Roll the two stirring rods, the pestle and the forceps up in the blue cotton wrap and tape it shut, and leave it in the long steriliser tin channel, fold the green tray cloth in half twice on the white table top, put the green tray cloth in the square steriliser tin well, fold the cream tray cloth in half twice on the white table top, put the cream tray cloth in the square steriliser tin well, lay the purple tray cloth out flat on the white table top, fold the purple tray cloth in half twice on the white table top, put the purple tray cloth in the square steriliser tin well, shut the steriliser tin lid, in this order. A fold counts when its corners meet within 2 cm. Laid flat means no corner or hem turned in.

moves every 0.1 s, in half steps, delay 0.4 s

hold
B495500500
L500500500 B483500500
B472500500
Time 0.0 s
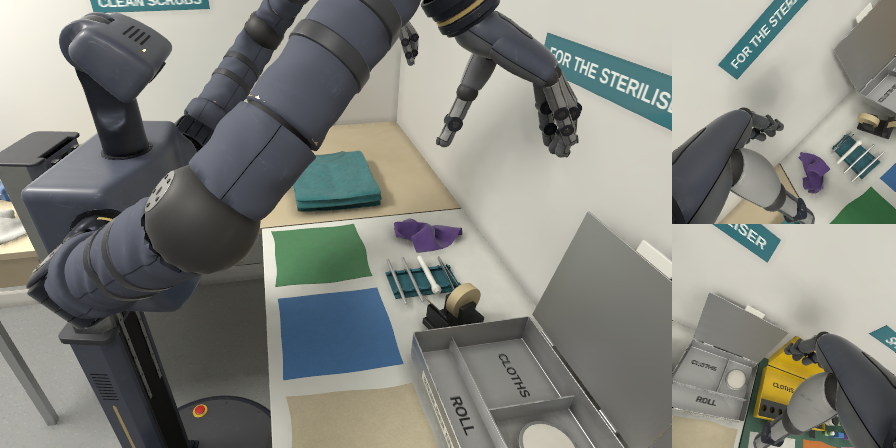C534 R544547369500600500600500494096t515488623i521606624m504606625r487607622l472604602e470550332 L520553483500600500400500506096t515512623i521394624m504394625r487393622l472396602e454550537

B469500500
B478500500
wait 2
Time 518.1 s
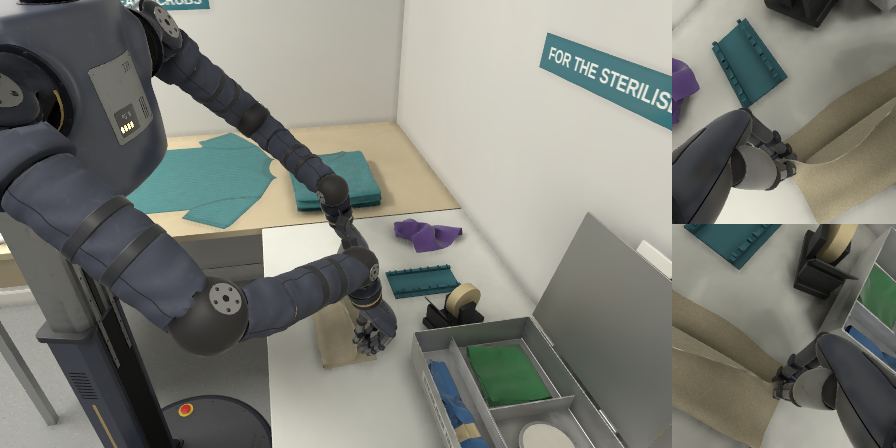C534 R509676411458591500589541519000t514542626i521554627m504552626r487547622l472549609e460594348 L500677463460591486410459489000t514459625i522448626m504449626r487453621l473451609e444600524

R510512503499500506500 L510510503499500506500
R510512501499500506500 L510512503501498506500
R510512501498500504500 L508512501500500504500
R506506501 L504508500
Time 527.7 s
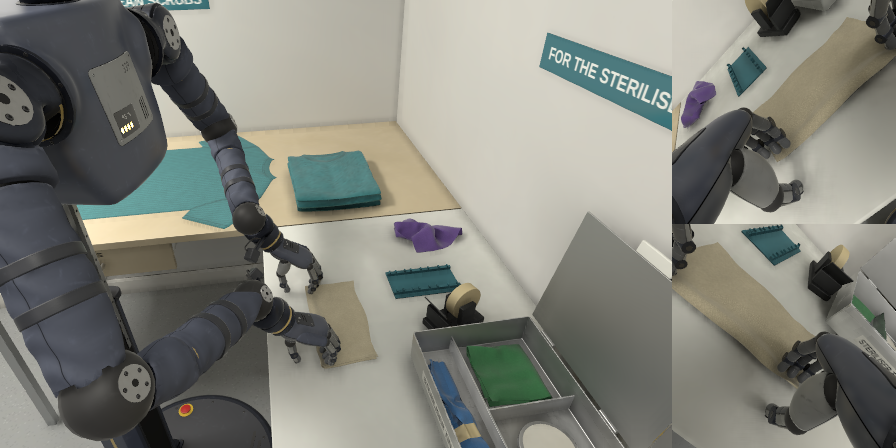C534 R483683407499600500595501533042t515519625i521575625m504576625r487576622l472578609e435605328 L473683458499600500400499499042t515482624i521425625m504425626r487424621l473422609e420607528

R504472500500494500500 L504472500
R506476499498486500500 L508476499500498500500
R510484499498480500500 L510484501500496500500
R512496501500474500500 L512496501500496500500
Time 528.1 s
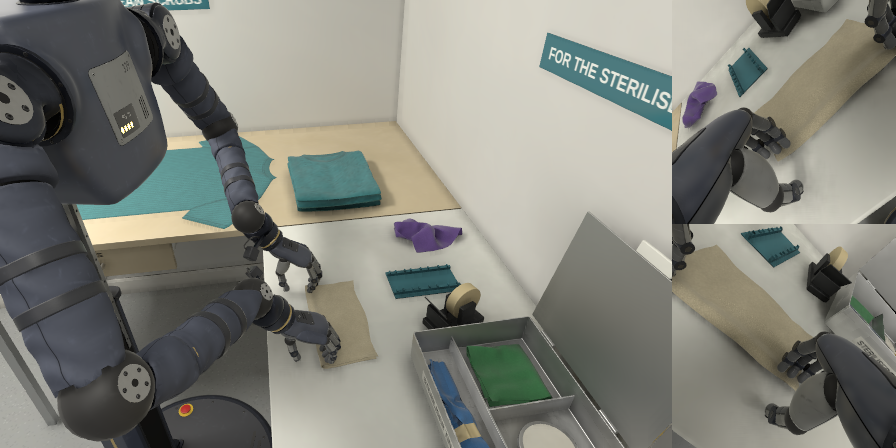C534 R483681407499600500595501533042t515519625i521575625m504576625r487576622l472578609e435604328 L473681458499600500400499499042t515482624i521425625m504425626r487424621l473422609e420607529

R514500501500472500500 L514500499500496498500
R514500499500472500500 L516500498500496498500
R514500499500472502500e534470495 L516500498500496500500
R514500499500472502500e538468498 L514502499500496500500
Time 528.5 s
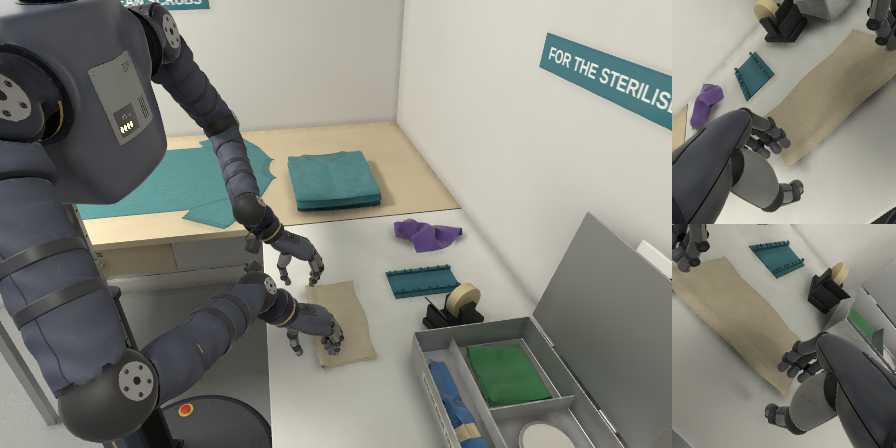C534 R485677407499600499590501544042t515519625i521575625m504576625r487576622l472578609e438601325 L475677458499600500400499497042t515482624i521425625m504425626r487424621l473422609e421606530

R514500501500472500500e534468500 L514502499500496500500
R512502501500472500500 L514500501500496500500
R512500503500472500500 L514500501500496498500
R512500501500472500500 L512500499500496498500
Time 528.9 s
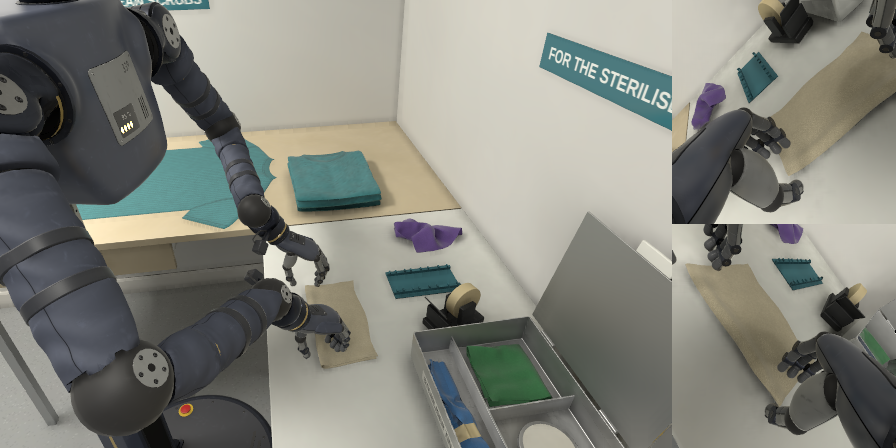C534 R488677407499600498578502562042t515519625i521575625m504576625r487576622l472578609e444595324 L478677457499600500400499494042t515482624i521425625m504425626r487424621l473422609e422607528

R514500501500472502500 L514500499500496500500
R514500501500472502500 L514500501500496500500
R514500501500472500500 L514500501500496498500
R512500501500472500500 L514500499500496498500
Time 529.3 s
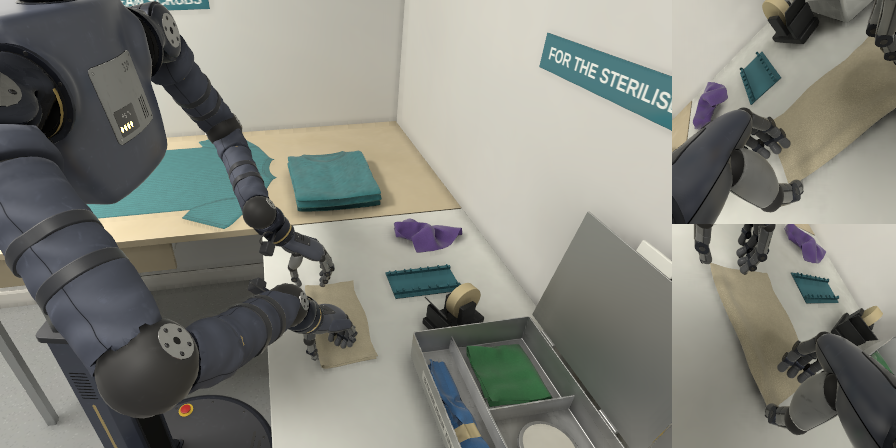C534 R491677407499600498563502578042t515519625i521575625m504576625r487576622l472578609e451588324 L481678457500600500400500491042t515482624i521425625m504425626r487424621l473422609e423607527

R512500501500474502500 L514502499500496500500
R512500501500474500500 L512502501500496500500
R512500501498478500500 L510500501
R510498499498484500500 L510498499500498500500
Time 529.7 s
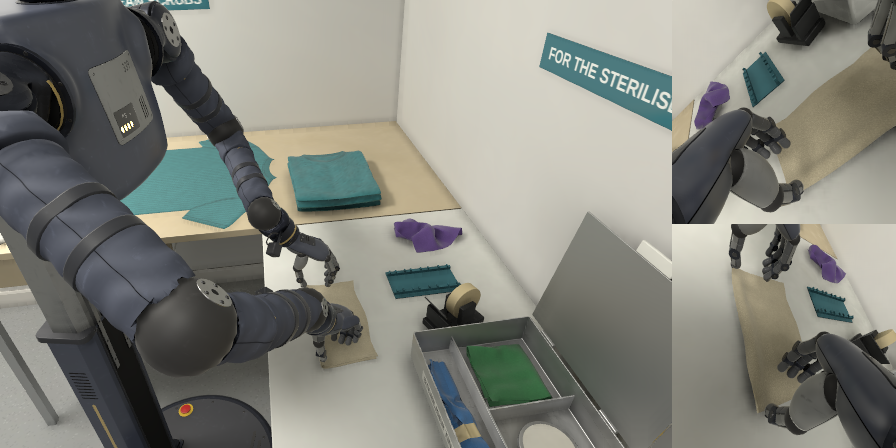C534 R494678407500600498545502589042t515519625i521575625m504576625r487576622l472578609e462579328 L484677457501600499401501488042t515482624i521425625m504425626r487424621l473422609e424608525

R510496499500486500500e520474538 L508500499500496500500
R506500499500486500500e508492519 L506500499
R506502497498480500500e506498517 L508500497502498498500
R510500499500474500500e506500521 L514500499502496498500
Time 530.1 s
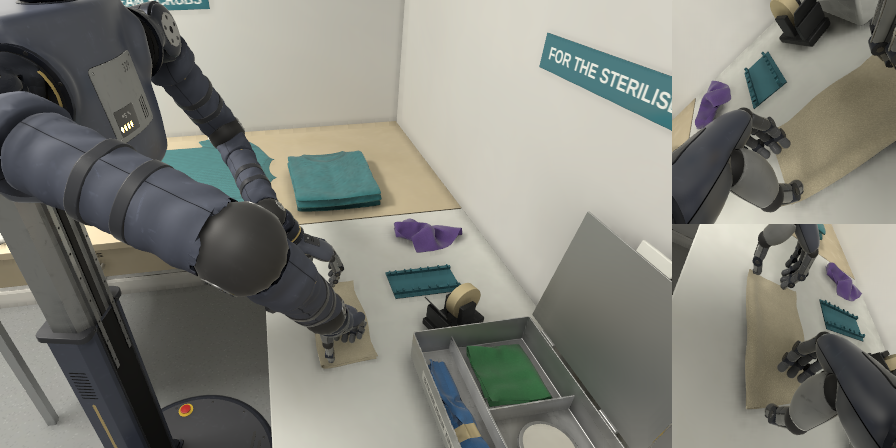C534 R497678407500600497528503596042t515519625i521575625m504576625r487576622l472578609e474565341 L487678457501600499401500485042t515482624i521425625m504425626r487424621l473422609e425609524

R512500501500472502500e504502520 L514500501500496500500
R514502501498472502500e502506520 L514500501500496500500
R514502501498474500500e502508520 L514502499500496500500
R512502501500474500500e500510518 L514502499500496498500
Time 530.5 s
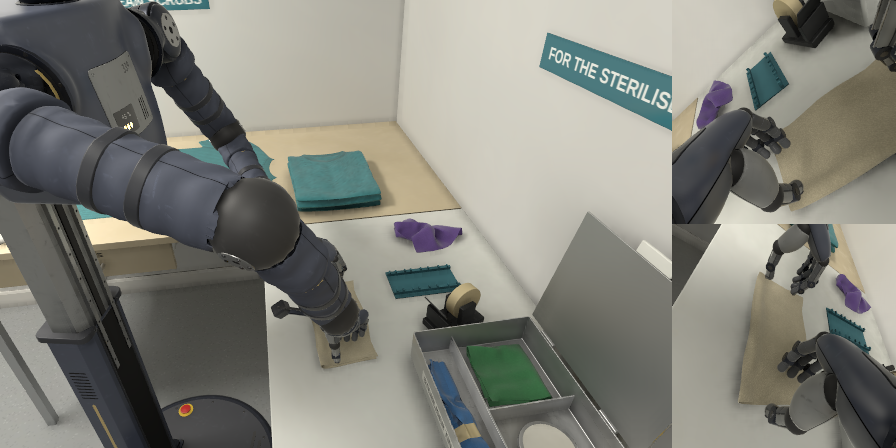C534 R498677407501600497514503599042t515519625i521575625m504576625r487576622l472578609e477562347 L489678456501600500401501483042t515482624i521425625m504425626r487424621l473422609e426610522

R510506499500476500500e498516516 L510506499500496498500
R508512499500482500500e495522513 L508512499
R504518502500490500500e495526513 L506518499
R500522502e492528505 L502522500
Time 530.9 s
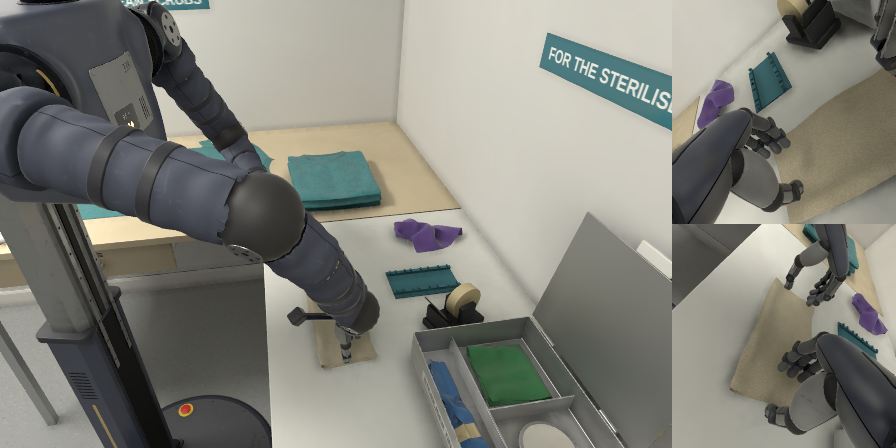C534 R502678407501600497493503600042t515519625i521575625m504576625r487576622l472578609e478563352 L492678457501600500402501480042t515482624i521425625m504425626r487424621l473422609e428610520

R500522500e490526501 L500522500
R500520498e492524501 L498518500
R500510500 L498510498
hold
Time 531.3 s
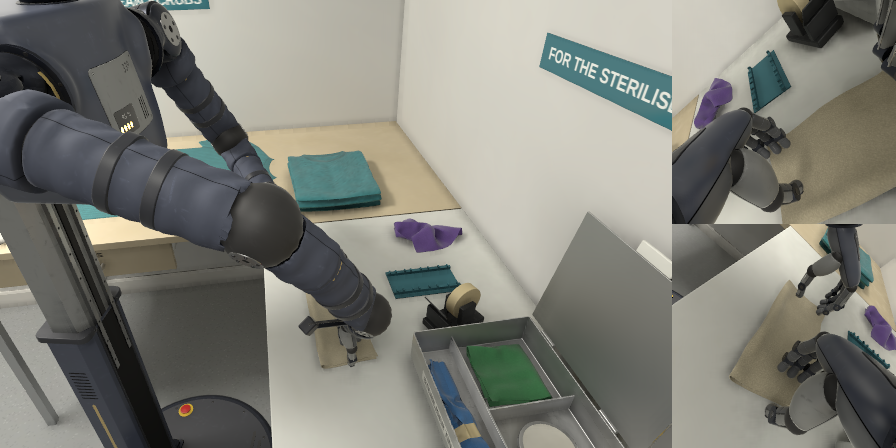C534 R503681407501600497481503598042t515519625i521575625m504576625r487576622l472578609e477567355 L494681456502600500402502478042t515482624i521425625m504425626r487424621l473422609e428611518

L500504500
hold
R498502498 Lt500500501
R488502497500508500500 L504504502500508500500
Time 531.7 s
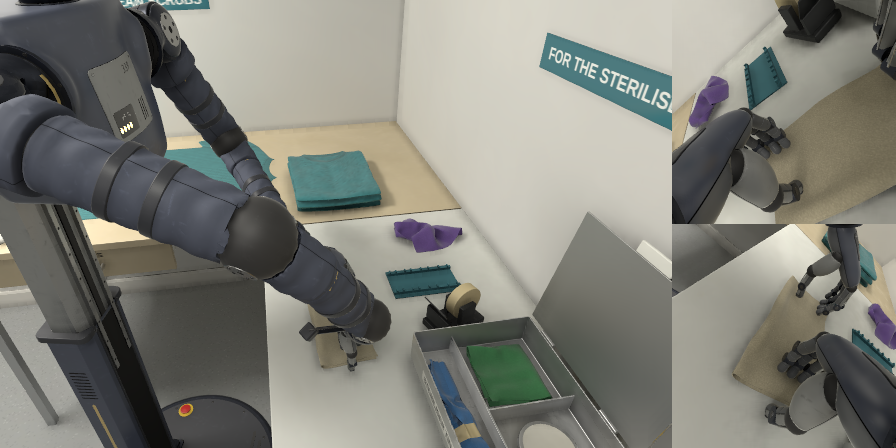C534 R503684407501600497482503598041t515519625i521575625m504575625r487576622l472578609e476572355 L494684456502600500402502478042t515482624i521425625m504425625r487424621l473422609e428612517

R476502496500518500500 L508504503500518500500e514486517
R470502497498524500500i500501501 L508504503500522500500
R470502497498524500500 L509504505502524500500
R468502499500522500500 L510504503502524500500t500498500
R468504499500522500500m501500500 L510504503500522500500
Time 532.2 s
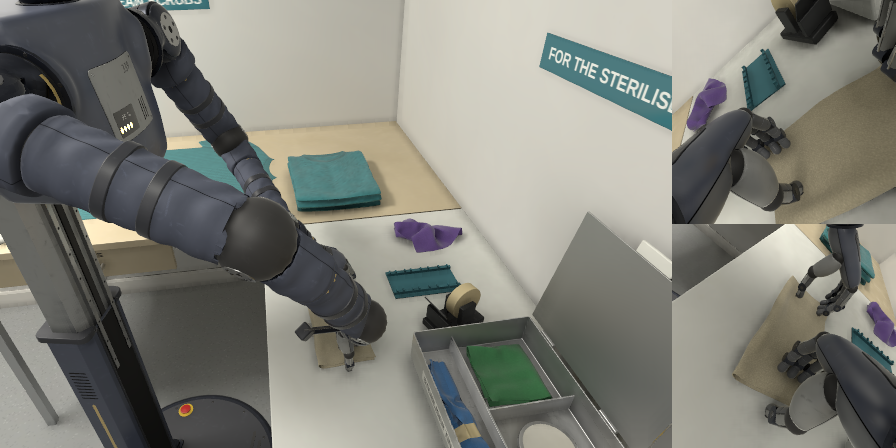C534 R501684407501600497486503599041t515519625i521575625m504575625r487576622l472578609e475571354 L494684456502600500402502483043t515483625i521425625m504425625r487424621l473422609e429612518

R468504501500522500500 L510504501500522498500t500497499
R468504501500522502500 L510504501500524498500
R468504501498524502500i501501500 L510504499500524500500
R468504503498524500500m499500500 L510504499500524500500
